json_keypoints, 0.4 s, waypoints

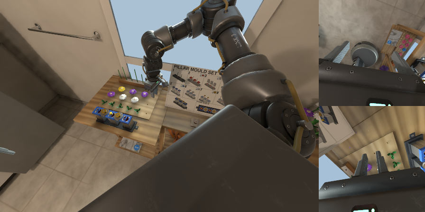R 494 -259 169, 0 0 -100, -41 91 0, 22. L 481 441 202, 0 0 -100, 68 -74 0, 110. Base. Head -34 54. Camera 111 -41 648, 49 -33 -81, -56 -83 0
{"right": {"points": [493.7, -259.6, 289.3, 502.8, -278.4, 169.3, 485.3, -239.8, 169.4]}, "left": {"points": [480.9, 440.5, 321.6, 525.2, 392.8, 201.7, 437.4, 488.6, 201.6]}, "base": [0.0, 0.0, 0.000], "head": [-0.589, 0.940]}

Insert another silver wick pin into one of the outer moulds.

{"right": {"points": [480.4, -318.9, 288.9, 489.0, -338.2, 168.9, 471.6, -299.7, 168.9]}, "left": {"points": [480.7, 440.5, 321.6, 525.0, 392.9, 201.7, 437.2, 488.8, 201.6]}, "base": [0.0, 0.0, -0.001]}
